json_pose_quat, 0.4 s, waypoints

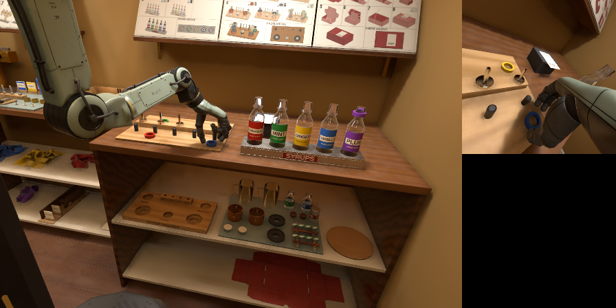R 558 61 41, 2 -1 -100, 93 -36 3, 52, tips 19 21 149, 31 92 150, 8 92 150, -13 48 79. Base. Camera -76 -617 439, 66 60 -45, 69 -72 4
{"arm": {"position": [0.558, 0.061, 0.041], "rotation": [0.010, 0.824, 0.566, 0.008], "gripper": 0.052, "thumb": [0.019, 0.021, 0.149], "index": [0.031, 0.092, 0.150], "middle": [0.008, 0.092, 0.150], "ring": [-0.013, 0.048, 0.079]}, "base": [0.000, 0.000, 0.000]}

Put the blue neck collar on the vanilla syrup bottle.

{"arm": {"position": [0.559, 0.062, 0.029], "rotation": [0.012, 0.827, 0.562, 0.010], "thumb": [0.019, 0.020, 0.149], "ring": [-0.013, 0.049, 0.079]}}
